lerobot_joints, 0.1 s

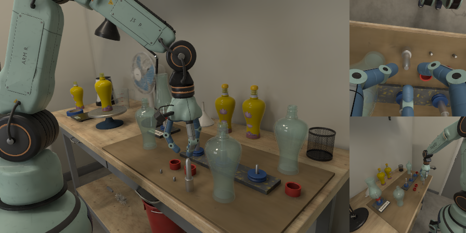R joints 36 7 118 6 50 -106, 316 -225 143, 0 1 -100, 39 92 0, 34, tips 0 -25 146, 22 12 146, -22 13 146. Torso joints 288. Base. Camera -73 -681 419, 59 75 -29, 77 -63 -7
{"j1.pos": 35.6, "j2.pos": 7.1, "j3.pos": 117.9, "j4.pos": 5.7, "j5.pos": 49.7, "j6.pos": -106.3, "grip.pos": 24, "thumb_x.pos": 0.0, "thumb_y.pos": -24.9, "thumb_z.pos": 146.1, "index_x.pos": 22.0, "index_y.pos": 12.2, "index_z.pos": 146.3, "middle_x.pos": -22.0, "middle_y.pos": 13.0, "middle_z.pos": 146.2, "t1.pos": 287.9, "forward.pos": 0.0, "left.pos": 0.0, "turn_left.pos": 0.0}

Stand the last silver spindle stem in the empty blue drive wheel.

{"j1.pos": 35.6, "j2.pos": 8.0, "j3.pos": 118.3, "j4.pos": 5.7, "j5.pos": 48.4, "j6.pos": -106.3, "grip.pos": 24, "thumb_x.pos": 0.0, "thumb_y.pos": -25.0, "thumb_z.pos": 146.1, "index_x.pos": 22.2, "index_y.pos": 12.2, "index_z.pos": 146.2, "middle_x.pos": -22.2, "middle_y.pos": 12.9, "middle_z.pos": 146.1, "t1.pos": 287.9, "forward.pos": -0.2, "left.pos": 0.2, "turn_left.pos": 0.0}
